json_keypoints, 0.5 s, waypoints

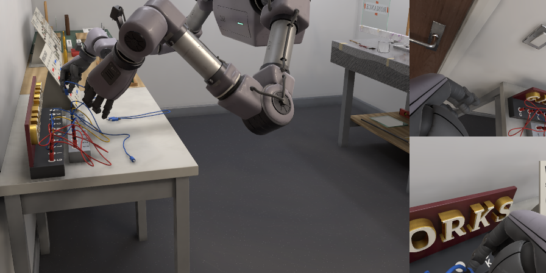R 494 -570 157, 28 29 -91, 55 -83 -10, 0, tips 12 36 124, 21 57 126, 5 44 65, -12 43 57, -28 39 52. L 498 250 369, -33 -83 -46, -84 3 55, 96, tips 15 12 123, 26 -105 124, 5 -106 125, -16 -106 122, -40 -102 103. Base. Camera 732 1380 648, -36 -87 -34, -93 38 0
{"right": {"points": [459.6, -605.0, 266.8, 488.1, -561.6, 158.2, 499.1, -578.2, 156.3], "thumb": [11.6, 36.4, 124.0], "index": [21.3, 57.2, 125.8], "middle": [5.0, 44.4, 64.5], "ring": [-11.7, 42.5, 57.3], "little": [-27.6, 39.4, 52.1]}, "left": {"points": [536.7, 349.0, 423.5, 449.1, 251.2, 400.4, 546.1, 248.3, 336.7], "thumb": [15.1, 12.0, 123.1], "index": [25.9, -105.4, 124.4], "middle": [5.0, -106.2, 125.3], "ring": [-16.1, -106.3, 121.7], "little": [-39.7, -102.1, 103.2]}, "base": [0.0, 0.0, 0.000]}

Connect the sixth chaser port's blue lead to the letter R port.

{"right": {"points": [489.7, -660.3, 192.5, 539.4, -592.6, 106.3, 550.2, -609.2, 101.8], "thumb": [14.0, 43.5, 122.1], "index": [21.3, 49.3, 123.0], "middle": [5.0, 43.9, 64.5], "ring": [-11.6, 42.6, 57.2], "little": [-27.5, 39.4, 52.0]}, "left": {"points": [536.7, 349.2, 423.4, 449.1, 251.5, 400.2, 546.0, 248.6, 336.6]}, "base": [0.0, -0.2, 0.000]}
